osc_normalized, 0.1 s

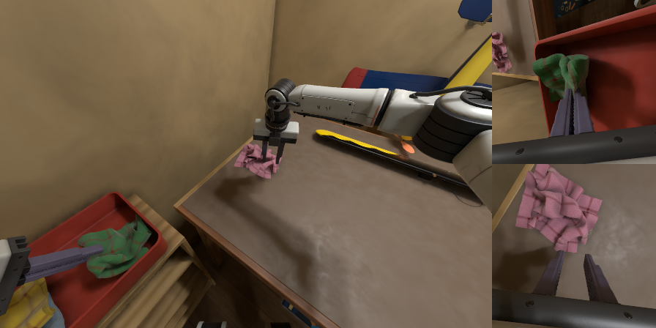R 595 -91 892, 17 -3 -98, -16 -99 0, 37. L 284 379 864, 53 -41 -74, -63 39 -67, 3. Base. Head 0 45. Camera 151 0 1311, 71 0 -71, 0 -100 0

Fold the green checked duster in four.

[0.000, 0.000, 0.000, 0.000, 0.000, 0.000, 0.42, -0.057, 0.038, -0.060, 0.023, 0.009, 0.000, 1.00, 0.000, 0.000, 0.000, 0.000, 0.000]
